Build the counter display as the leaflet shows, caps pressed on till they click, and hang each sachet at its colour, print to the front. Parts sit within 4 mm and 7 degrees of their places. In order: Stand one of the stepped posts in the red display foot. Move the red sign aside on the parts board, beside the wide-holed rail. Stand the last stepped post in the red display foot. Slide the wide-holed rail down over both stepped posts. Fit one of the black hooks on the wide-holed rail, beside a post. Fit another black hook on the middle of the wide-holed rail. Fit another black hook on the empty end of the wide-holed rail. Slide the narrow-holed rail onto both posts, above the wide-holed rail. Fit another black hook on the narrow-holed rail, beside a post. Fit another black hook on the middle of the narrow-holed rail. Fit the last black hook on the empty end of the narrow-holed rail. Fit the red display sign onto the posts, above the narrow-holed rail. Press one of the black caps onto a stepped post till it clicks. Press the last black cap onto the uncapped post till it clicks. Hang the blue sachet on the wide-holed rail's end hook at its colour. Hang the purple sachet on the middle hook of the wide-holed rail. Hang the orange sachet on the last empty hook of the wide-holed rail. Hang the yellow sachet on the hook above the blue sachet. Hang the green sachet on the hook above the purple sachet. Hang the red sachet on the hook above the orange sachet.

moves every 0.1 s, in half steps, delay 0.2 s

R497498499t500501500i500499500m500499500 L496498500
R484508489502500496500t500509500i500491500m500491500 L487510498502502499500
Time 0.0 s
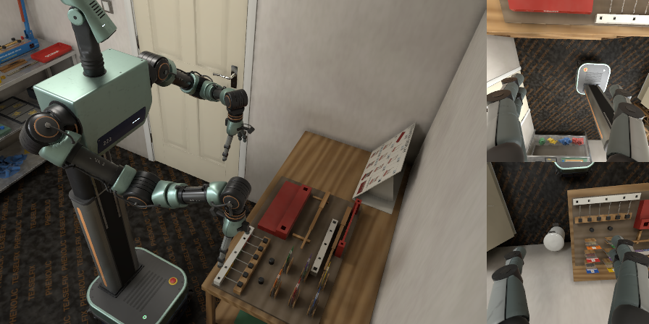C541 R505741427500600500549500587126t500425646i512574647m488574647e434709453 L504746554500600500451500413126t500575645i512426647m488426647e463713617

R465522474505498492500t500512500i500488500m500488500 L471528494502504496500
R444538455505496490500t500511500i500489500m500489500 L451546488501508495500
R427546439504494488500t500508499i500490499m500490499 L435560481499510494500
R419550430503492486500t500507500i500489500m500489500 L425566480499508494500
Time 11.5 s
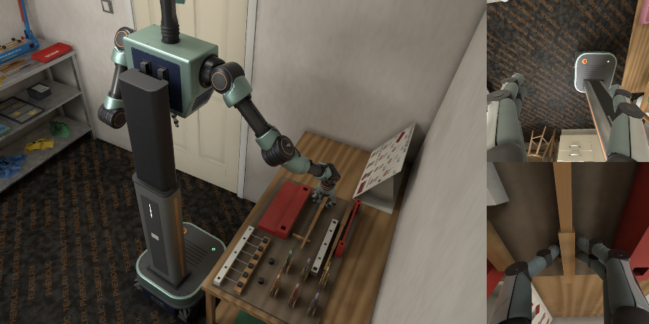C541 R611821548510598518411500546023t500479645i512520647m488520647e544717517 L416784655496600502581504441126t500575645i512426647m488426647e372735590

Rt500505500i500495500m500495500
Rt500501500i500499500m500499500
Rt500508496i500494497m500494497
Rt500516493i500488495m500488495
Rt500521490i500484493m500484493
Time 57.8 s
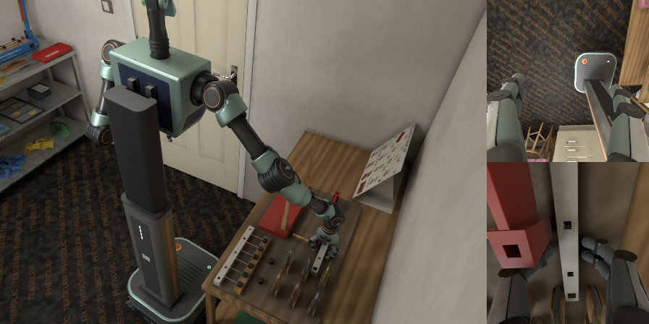C541 R599822481500600500589500454042t500470646i512529647m488529647e538712478 L412784625496600502580504441126t500575645i512426647m488426647e367735560

Ri500495500m500494500
Rt500505500i500495500
Rt500505500i500495500m500494500
Rt500505500i500495500m500494500
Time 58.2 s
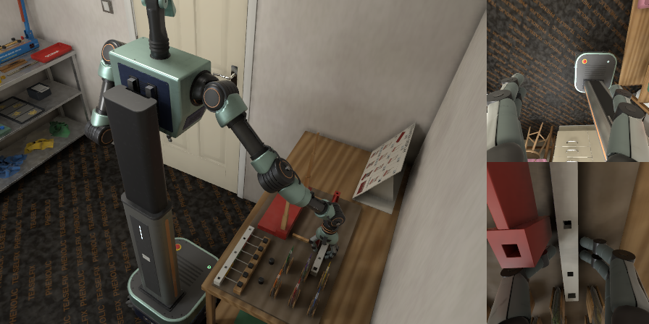C541 R599822481500600500589500454034t500474646i512525647m488525647e538712478 L412784625496600502580504441126t500575645i512426647m488426647e367735560

Rt500505500i500495500m500494500
Rt500505500i500495500m500499500
R498498501t500503500i500495500m500500499
Rt500505498i500496499m500494498
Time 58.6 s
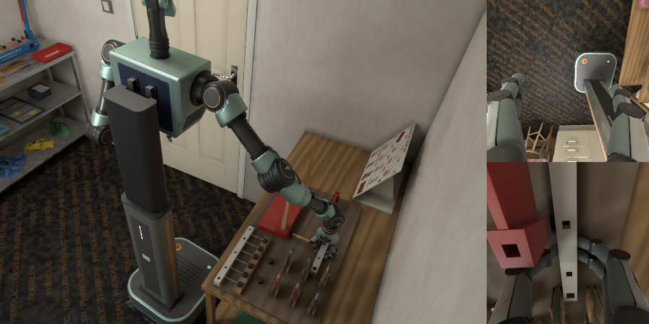C541 R599822481500600500589500454024t500479646i512520647m488520647e538712478 L412784625496600502580504441126t500575645i512426647m488426647e367735560

Rt500516493i500488495m500485494
Rt500526487i500480491m500477491
Rt500529485i500478490m500476490
R498494501
R499474498
R499454498
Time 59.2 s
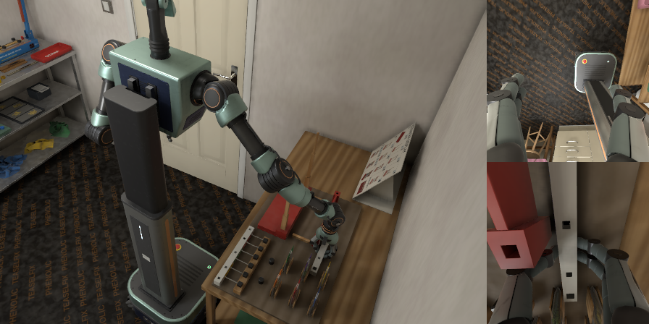C541 R599822481500600500589500454020t500481645i512518646m488518646e538712478 L412784625496600502580504441126t500575645i512426647m488426647e367735560

R501440495498502501500
R507436493497506502500
R529436498494516506500
R546434510491522512500
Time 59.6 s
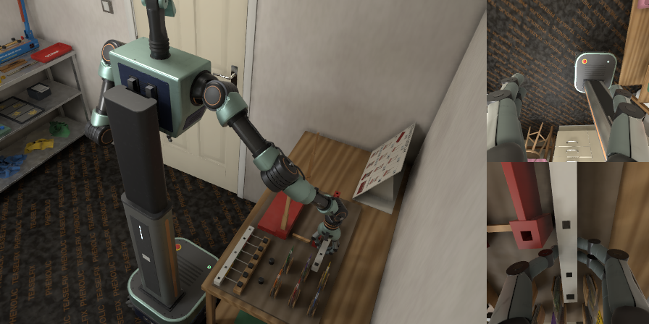C541 R600813480500600499588500453020t500481645i512518646m488518646e540704472 L412784625496600502580504441126t500575645i512426647m488426647e367735560

R548428536492514517500
R537420560494500518500
R525416571495488515500
R519410573496480512500
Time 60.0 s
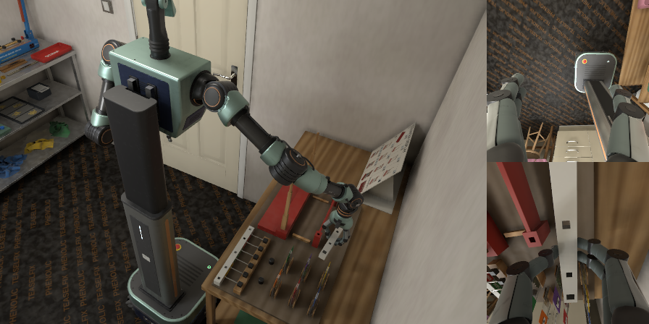C541 R608800484490599494583505444020t500481645i512518646m488518646e547699475 L412784625496600502580504441126t500575645i512426647m488426647e367735560

R513410572496476509500
R512412570499478505500
R514410569499478503500
R513408567498478501500
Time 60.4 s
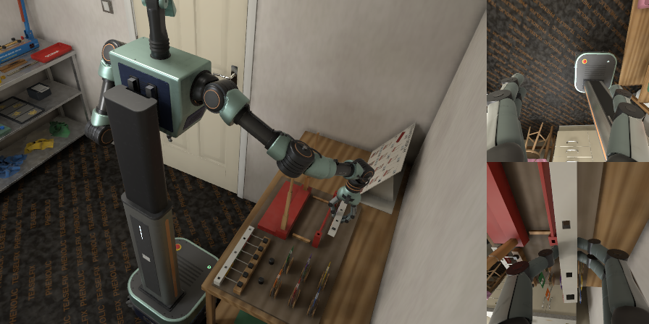C541 R612782499483598489589510456020t500481645i512518646m488518646e552694479 L412784625496600502580504441126t500575645i512426647m488426647e367735560

R513406567500478500500
R511406564502480499500
R508406563505482497500
R507404561504484495500
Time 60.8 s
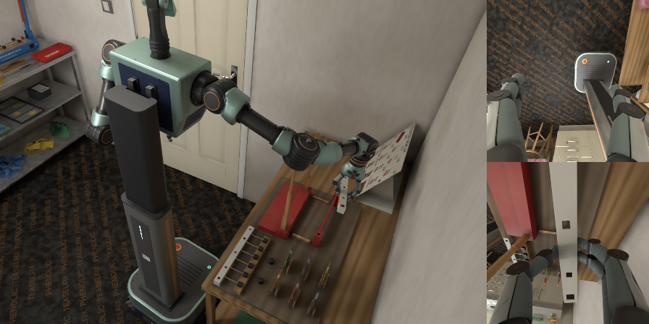C541 R616763513485598486595510470020t500481645i512518646m488518646e556689482 L412784625496600502580504441126t500575645i512426647m488426647e367735560

R506402560506486494500
R506400560507486493500
R506400555509486492500
R504400552512488493500
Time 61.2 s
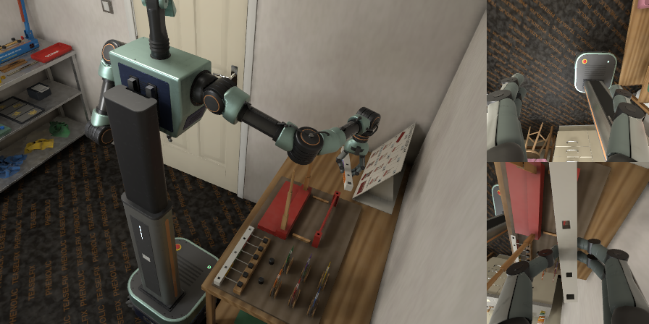C541 R618744526490599487598507481020t500481645i512518646m488518646e559685485 L412784625496600502580504441126t500575645i512426647m488426647e367735560

R501402551514488492500
R499408548514490492500
R498426539512492493500
R496448528510496496500
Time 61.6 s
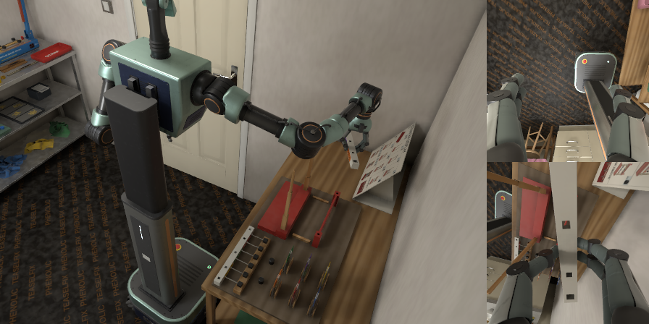C541 R619724537497600495600503491020t500481645i512518646m488518646e562682489 L412784625496600502580504441126t500575645i512426647m488426647e367735560

R496472516505498497500
hold
hold
R496496498
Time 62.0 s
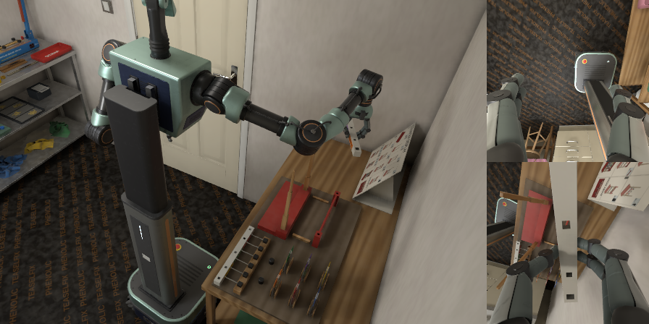C541 R619715542500600500600500494020t500481645i512518646m488518646e563683492 L412784625496600502580504441126t500575645i512426647m488426647e367735560

hold
hold
hold
R495496499
hold
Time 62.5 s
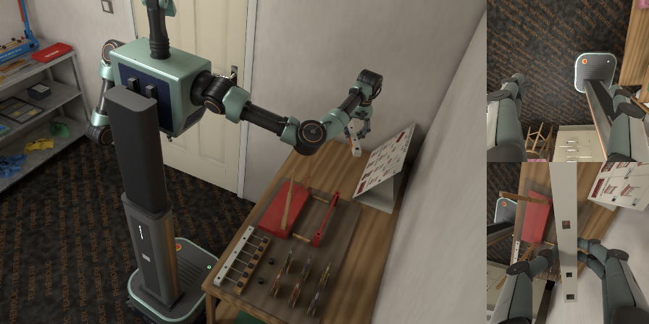C541 R619715542500600500600500494020t500481645i512518646m488518646e563682492 L412784625496600502580504441126t500575645i512426647m488426647e367735560

hold
Rt500527486i500478490m500478491
hold
B501503498
B503511490
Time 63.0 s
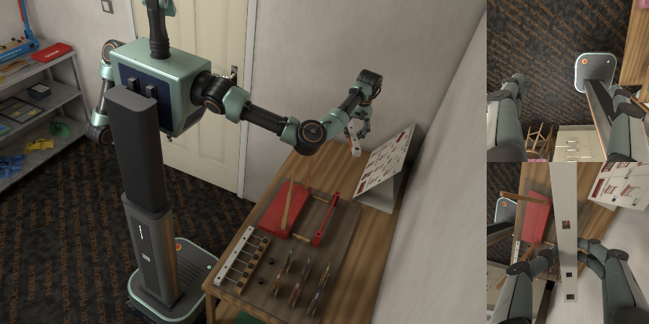C541 R619715542500600500600500494020t500481645i512518646m488518646e563682492 L412784625496600502580504441126t500575645i512426647m488426647e367735560

B507523479
B511535468
B515546460
B518554452
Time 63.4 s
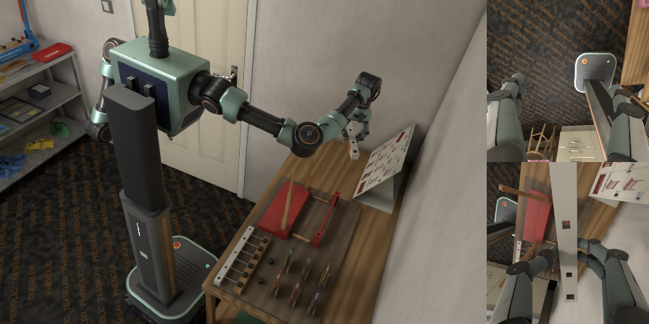C541 R616716538500600500599500490020t500482645i512518646m488518646e559682491 L412783629496600503578505438126t500575645i512426647m488426647e365735565

B520559447
B521563443
B522563442
B521561444
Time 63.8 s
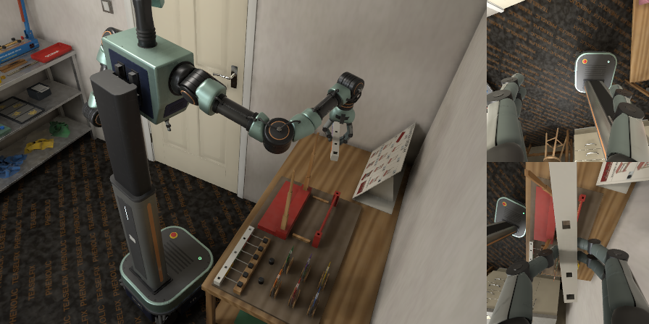C541 R598714533500600500597500476020t500482645i512518646m488518646e538682493 L410784652497600503568504427126t500575645i512426647m488426647e355735593

B520559446
B518553451
B515544460
B511534469
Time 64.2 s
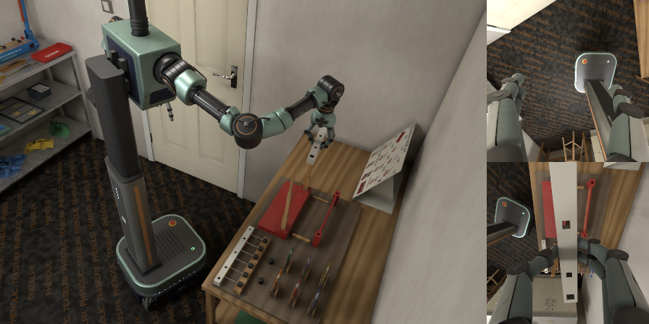C541 R580715528500600500592500460020t500482645i512518646m488518646e513682498 L413784675497600503556504417126t500575645i512426647m488426647e349736625

B506522480
B503509491
R500502488503500501500
hold
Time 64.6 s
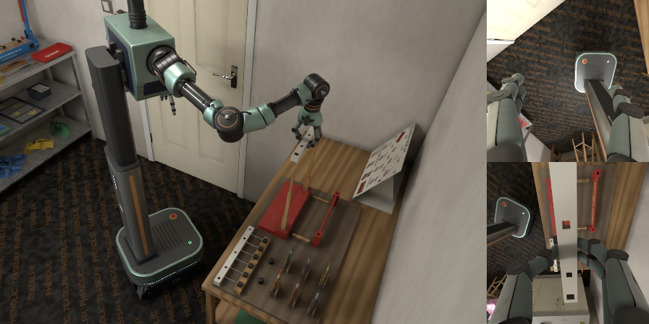C541 R570714528500600499588500453020t500482645i512518646m488518646e499682503 L415784688498600503549504413126t500575645i512426647m488426647e348735645

hold
hold
hold
hold
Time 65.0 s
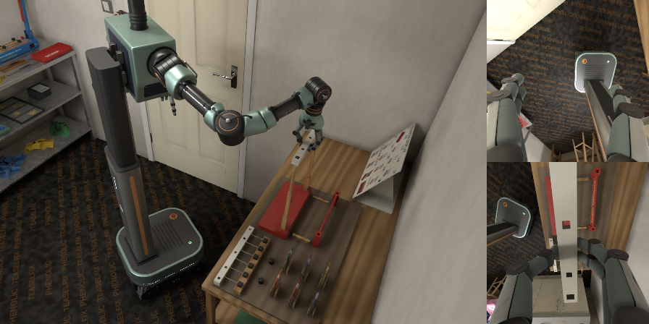C541 R571715525500600501588501453020t500482645i512518646m488518646e499682503 L416783686497600504549505413126t500575645i512426647m488426647e348735646

R496496500
hold
hold
hold
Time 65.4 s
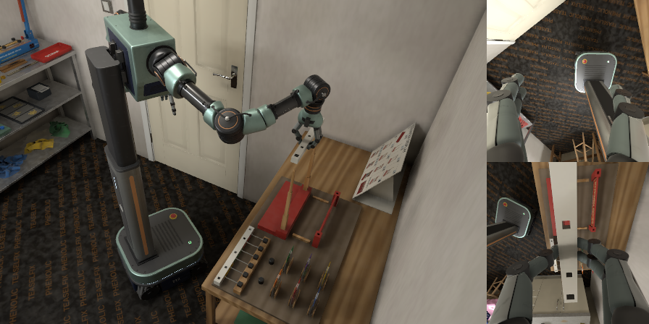C541 R571715527500600500588500453020t500482645i512518646m488518646e499682503 L416784687498600504549504413126t500575645i512426647m488426647e348735646

R498512501501500497500
R500526504
R501526502501500497500
R500518500
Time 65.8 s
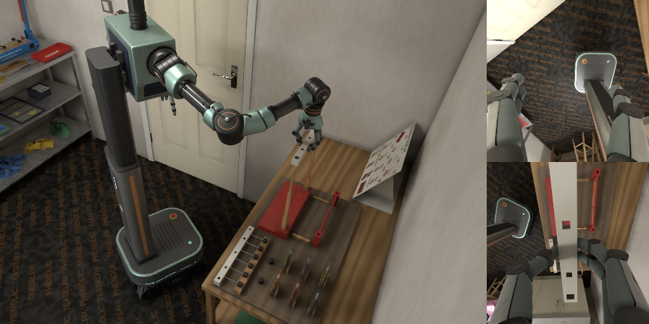C541 R571717526501600501588500453020t500482645i512518646m488518646e498681503 L416784687498600504549504413126t500575645i512426647m488426647e348735646

R497510499
hold
R497498502
hold
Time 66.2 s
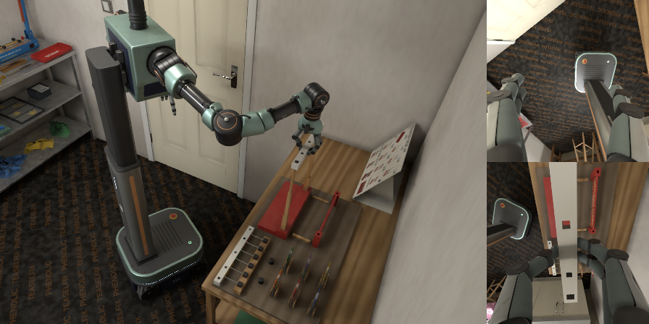C541 R572721526501600501588500453020t500482645i512518646m488518646e497682502 L416784687498600504549504413126t500575645i512426647m488426647e348735646

hold
R496496500
hold
hold
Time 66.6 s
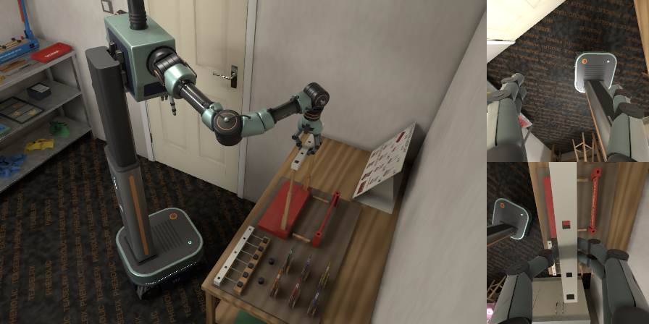C541 R572721526501600501588499453020t500482645i512518646m488518646e497682502 L416784687498600504549504413126t500575645i512426647m488426647e348735646

R495512503
R494528506499500498500
R494536506
R495530503i500477489m500478492
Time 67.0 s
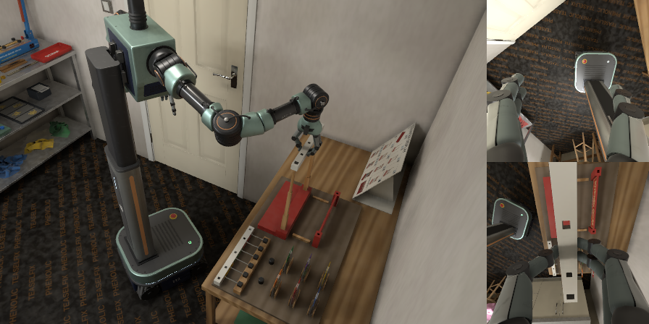C541 R571724526501600501588499453020t500482645i512518646m488518646e497682501 L416784687498600504549504413126t500575645i512426647m488426647e348735646

R496518500
hold
hold
hold
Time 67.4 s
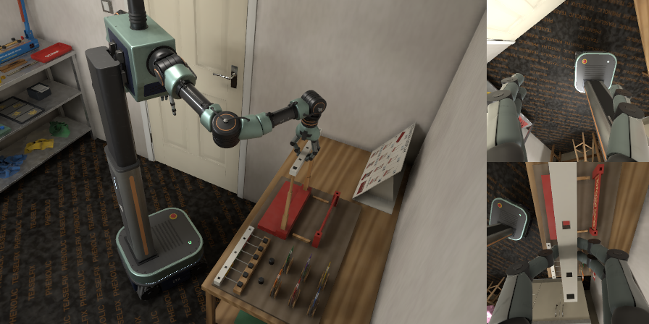C541 R571729527502600500588499453020t500482645i512518646m488518646e496683501 L416784687498600504549504413126t500575645i512426647m488426647e348735646

R497518502499500498500
R498544501
R498570501
R497578499
R496580500
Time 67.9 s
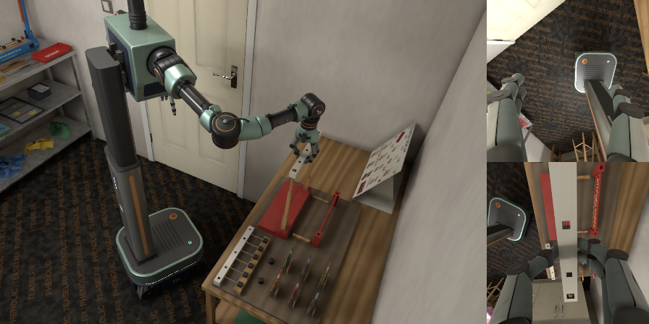C541 R571734527502600500588498453020t500481645i512518646m488518646e495685501 L416784687498600504549504413126t500575645i512426647m488426647e348735646

R497568502
R497550502
R497530502
R497520499
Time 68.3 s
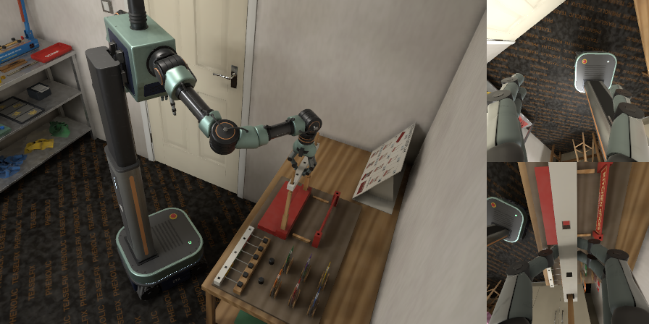C541 R571750527502600500588498453020t500481645i512518646m488518646e494694504 L416784687498600504549504413126t500575645i512426647m488426647e348735646

R497518502
R496510500
R497500499
hold
